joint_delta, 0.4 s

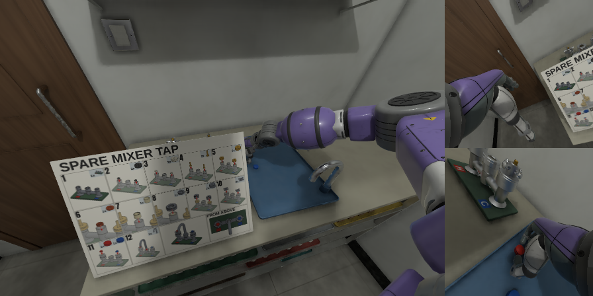R joints 114 61 -119 92 60 -28 42, 561 -314 1, 0 0 -100, 98 18 0, 17, tips 17 25 106, 17 69 108, 6 44 74, -10 40 66. L joints 101 79 -39 131 84 -96 47, 401 291 319, 0 0 -100, -100 0 0, 96, tips 15 12 123, 21 -106 124, 4 -106 125, -13 -107 122. Torso joints 442. Base. Head -24 41. Camera 159 -34 485, 69 -31 -66, -41 -91 0

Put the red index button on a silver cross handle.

R500500500500499500501492t501505500i500495500m500500500r500500500
